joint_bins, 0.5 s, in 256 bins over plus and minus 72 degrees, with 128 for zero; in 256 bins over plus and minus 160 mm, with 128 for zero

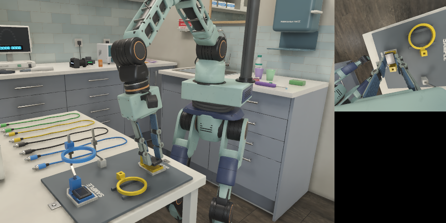R joints 5 51 7 78 5 58 106, 590 48 48, -12 17 -98, 94 -30 -17, 30. Torso joints 393. Camera 1163 403 367, -84 -46 -28, -48 88 2

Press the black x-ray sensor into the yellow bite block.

127 129 127 127 127 127 129 0 128
